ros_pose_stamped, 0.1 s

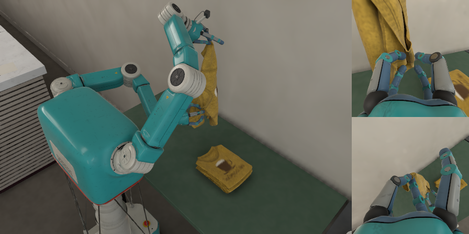R 536 -133 1364, 72 -27 -64, -69 -18 -70, 0, tips 0 -5 124, 75 0 122, 0 3 127, -75 0 122. L 485 -159 1026, 95 -31 -9, -16 -69 71, 30, tips 0 22 123, 21 0 123, 0 -21 123, -21 0 123. Base. Camera -302 -843 1929, 51 55 -67, 73 -68 -1
right_pose: {position: {x: 0.5357, y: -0.1334, z: 1.3637}, orientation: {x: -0.661, y: 0.618, z: -0.392, w: 0.166}}
right_gripper: {position: 0.0000}
right_thumb: {thumb_x: 0.0000, thumb_y: -0.0054, thumb_z: 0.1240}
right_index: {index_x: 0.0753, index_y: 0.0000, index_z: 0.1217}
right_middle: {middle_x: 0.0000, middle_y: 0.0030, middle_z: 0.1266}
right_ring: {ring_x: -0.0752, ring_y: 0.0000, ring_z: 0.1215}
left_pose: {position: {x: 0.4851, y: -0.1587, z: 1.0262}, orientation: {x: 0.717, y: 0.171, z: 0.574, w: 0.357}}
left_gripper: {position: 0.0296}
left_thumb: {thumb_x: 0.0000, thumb_y: 0.0218, thumb_z: 0.1230}
left_index: {index_x: 0.0214, index_y: 0.0000, index_z: 0.1228}
left_middle: {middle_x: 0.0000, middle_y: -0.0213, middle_z: 0.1228}
left_ring: {ring_x: -0.0213, ring_y: 0.0000, ring_z: 0.1228}
base: {forward: 0.0000, left: 0.0000, turn_left: 0.000}

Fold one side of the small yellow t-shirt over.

right_pose: {position: {x: 0.5355, y: -0.1334, z: 1.3639}, orientation: {x: -0.661, y: 0.618, z: -0.392, w: 0.166}}
right_thumb: {thumb_x: 0.0000, thumb_y: 0.0218, thumb_z: 0.1027}
right_index: {index_x: 0.0759, index_y: 0.0000, index_z: 0.1215}
right_middle: {middle_x: 0.0000, middle_y: -0.0389, middle_z: 0.0899}
right_ring: {ring_x: -0.0759, ring_y: 0.0000, ring_z: 0.1218}
left_pose: {position: {x: 0.4920, y: -0.1623, z: 1.0294}, orientation: {x: 0.717, y: 0.171, z: 0.574, w: 0.357}}
left_gripper: {position: 0.0300}
left_thumb: {thumb_x: 0.0000, thumb_y: 0.0219, thumb_z: 0.1228}
left_index: {index_x: 0.0217, index_y: 0.0000, index_z: 0.1229}
left_middle: {middle_x: 0.0000, middle_y: -0.0216, middle_z: 0.1229}
left_ring: {ring_x: -0.0216, ring_y: 0.0000, ring_z: 0.1229}
base: {forward: 0.0002, left: 0.0000, turn_left: 0.000}
